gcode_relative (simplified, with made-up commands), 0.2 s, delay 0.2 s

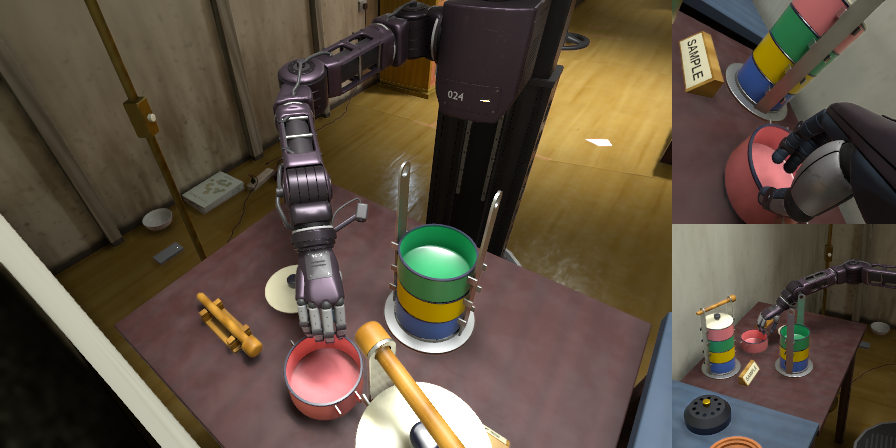R 666 9 78, 15 13 -98, 74 65 19, 22, tips 13 22 104, 18 57 105, 3 57 105, -10 57 102, -23 59 92. Base. Camera 915 219 564, -59 -45 -67, -55 83 -7

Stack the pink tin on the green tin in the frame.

G91 G1 X0.3 Y0.0 Z-16.5 A0.0 B0.0 C0.0 S21.8
